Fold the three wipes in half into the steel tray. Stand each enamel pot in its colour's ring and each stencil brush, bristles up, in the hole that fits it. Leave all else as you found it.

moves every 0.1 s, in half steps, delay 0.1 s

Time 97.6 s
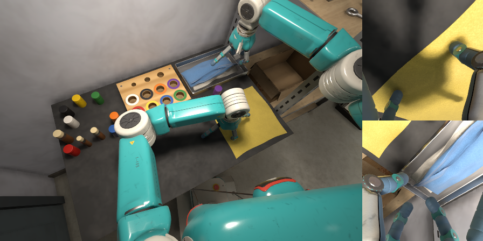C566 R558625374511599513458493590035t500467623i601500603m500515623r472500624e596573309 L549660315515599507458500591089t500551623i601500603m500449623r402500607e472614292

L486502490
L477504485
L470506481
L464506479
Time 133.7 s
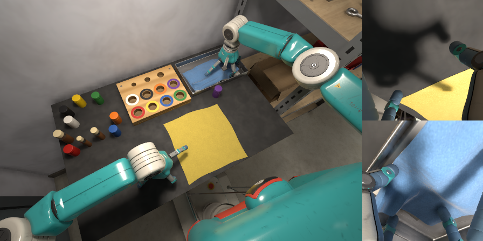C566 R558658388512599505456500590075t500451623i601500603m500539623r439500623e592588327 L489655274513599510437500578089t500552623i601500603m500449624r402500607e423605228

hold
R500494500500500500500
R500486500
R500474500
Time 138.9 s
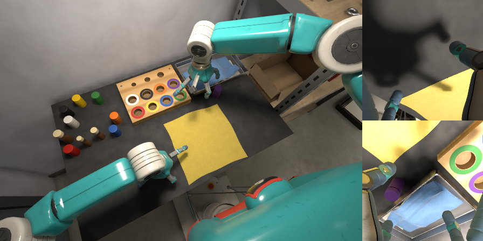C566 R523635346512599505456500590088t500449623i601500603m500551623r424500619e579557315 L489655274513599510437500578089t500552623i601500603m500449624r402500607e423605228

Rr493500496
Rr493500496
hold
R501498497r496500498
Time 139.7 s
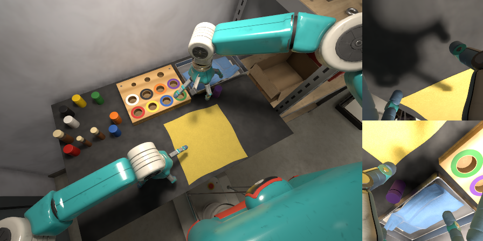C566 R523635343510599505455500589089t500449623i601500603m500551623r412500613e581554315 L489655274513599510437500578089t500552623i601500603m500449624r402500607e423605228

R518504444493492511500r497500498
R520506439493492511500r497500498
R520508439493492511500r497500498
R521512441493492509500
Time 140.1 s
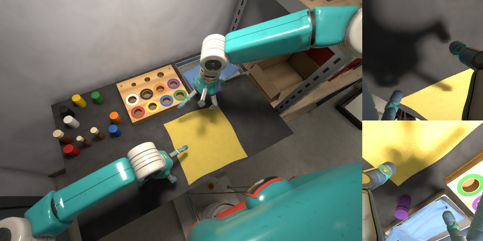C566 R527637331502600501450501587089t500449623i601500603m500551623r408500611e589547317 L489655274513599510437501578089t500552623i601500603m500449624r402500607e423605228

R520518445493490511500r498500499
R519520453493492511500r498500498
R512512470494496507500r498500498
Rr498500498
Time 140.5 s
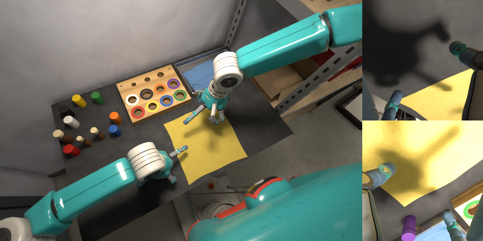C566 R531641320495600496445501584089t500449623i601500603m500551623r407500610e593546318 L489655274513599510437500578089t500552623i601500603m500449624r402500607e423605228

Rr498500499
hold
Rr498500499
Rr497500498
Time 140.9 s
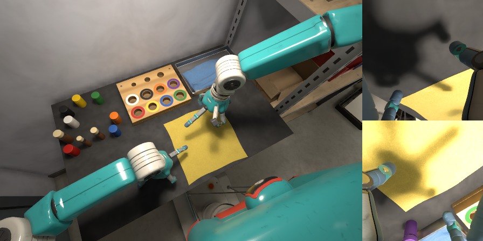C566 R531641319494600495445501584089t500449623i601500603m500551623r405500609e593546319 L489655274513599510437500578089t500552623i601500603m500449624r402500607e423605228

Rr497500498
R499500498r498500498
hold
Rr499500499
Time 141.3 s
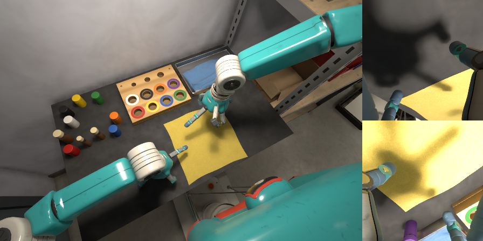C566 R530641319495600495445501584089t500449623i601500603m500551623r402500607e593546319 L489655274513599510437500578089t500552623i601500603m500449624r402500607e423605228

Rr499500499
hold
Re492490490
Re483478477
Re478472470
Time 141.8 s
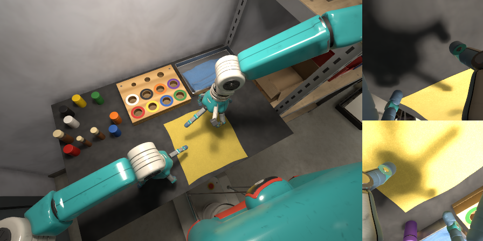C566 R531641319494600495445501584089t500449623i601500603m500551623r402500606e591544316 L489655274513599510437500578089t500552623i601500603m500449624r402500607e423605228

Re475474469
R502498499e475478469
R502498499e484488480
hold
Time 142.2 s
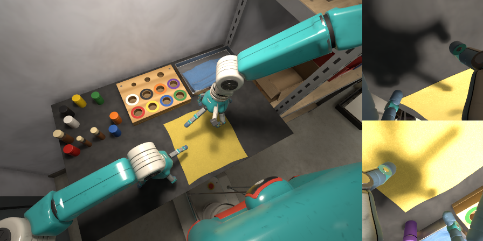C566 R531641319494600495445501583089t500449623i601500603m500551623r402500606e587539310 L489655274513599510437501578089t500552623i601500603m500449624r402500607e423605228

hold
hold
hold
B500500496
B500500484
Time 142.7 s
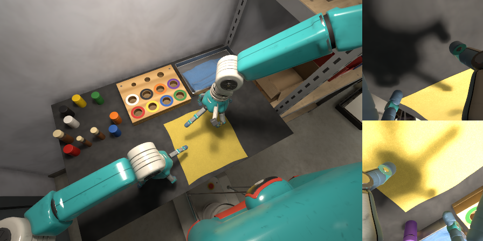C566 R531641320494600495445501583089t500449623i601500603m500551623r402500606e587539310 L489655274513599510437500578089t500552623i601500603m500449624r402500607e423605228

B500500466
R504498499 L502496499 B500499450
L503498501 B500498442
B500496442
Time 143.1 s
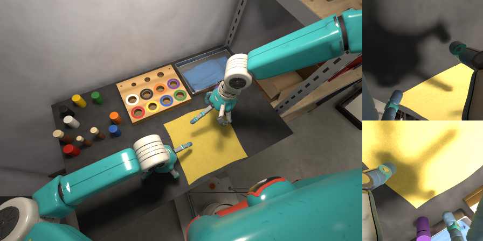C566 R541641322494600496454501589089t500449623i601500603m500551623r402500606e597539306 L495655282514599509446500584089t500552623i601500603m500449624r402500607e424605246

B500494449
B500492464
B500490482
R499496498
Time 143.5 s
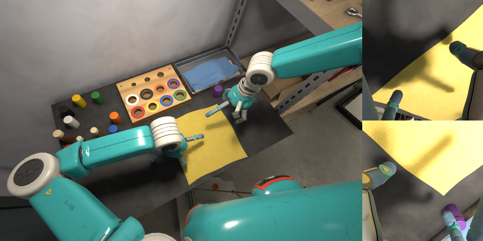C566 R553641325493600496466501594089t500449623i601500603m500551623r402500606e605539302 L502655291515599507457501590089t500552623i601500603m500449624r402500607e427606261

R499494496 L498496494
hold
hold
hold
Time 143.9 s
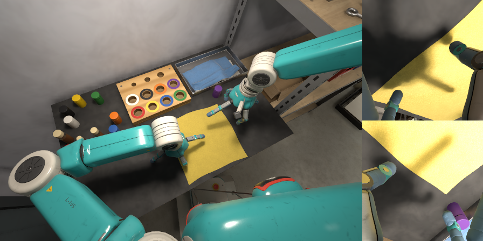C566 R553641324493600496467501594089t500449623i601500603m500551623r402500606e605539301 L502655290515599507457500591089t500552623i601500603m500449624r402500607e427605260

hold
hold
hold
R499498498
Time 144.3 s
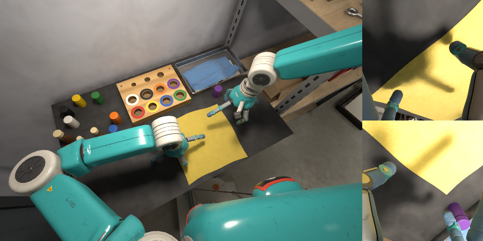C566 R553641324493600496467501594089t500449623i601500603m500551623r402500606e605539301 L502655290515599507458500591089t500552623i601500603m500449624r402500607e427605261

B500500500
R502500495
R503500486501498502500 L502496495
R503508484499496503500e514508510 L503498501
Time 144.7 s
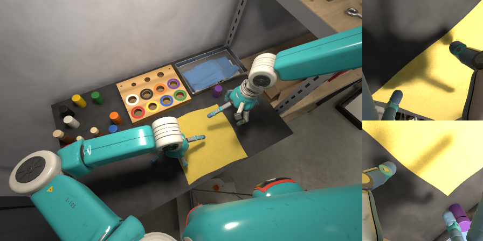C566 R554641322493600497467501594089t500449623i601500603m500551623r402500606e606539300 L502655289515599507458500591089t500552623i601500603m500449624r402500607e427605260

R501514480498496505500e521514516 L503500501
R503518473498494505500e519516516 L506498498
R503520469500494506500e511514513 L505498496
R505526473498494507500e505512509 L504500499
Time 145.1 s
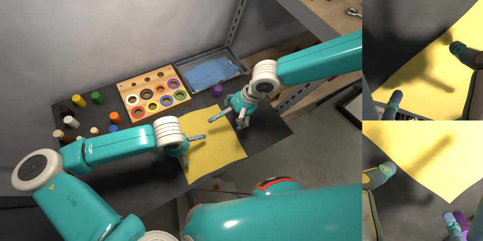C566 R554645318490599495463501593089t500449623i601500603m500551623r402500606e609542304 L503655290515599507458500591089t500552623i601500603m500449624r402500607e428606262

R504528477498494507500e501514508 L504502500
R504528482498494505500e497518510 L504502500
R503528486500494504500 L503502501
R503530490499496503500 L502506499502500499500
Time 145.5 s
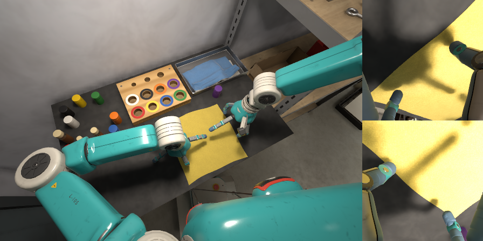C566 R554652314485599493459500591089t500449623i601500603m500551623r402500606e609545306 L504656290515599507458500591089t500552623i601500603m500449624r402500607e428607262

R502526493 L502508499
R500520496 L502508499
R499514498 L502504499
R499508498 L502502499
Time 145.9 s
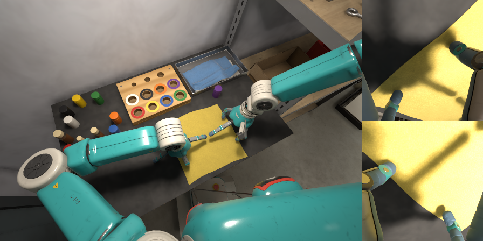C566 R554658313485599493458500591089t500449623i601500603m500551623r402500606e607549307 L504658290516599507458500591089t500552623i601500603m500449624r402500607e428608262

R501502497
hold
R502496499
hold
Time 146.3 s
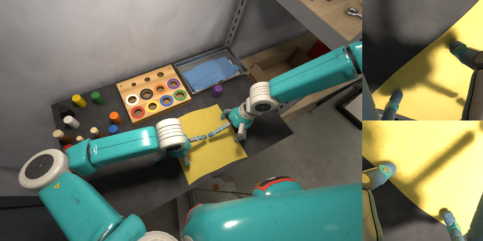C566 R554659313485599493458500591089t500449623i601500603m500551623r402500606e607549307 L504658290516599507458500591089t500552623i601500603m500449624r402500607e429609262

R499500498 L502498499
R499504498 L502502499
R499506498 L502506499
R499506498 L502506499
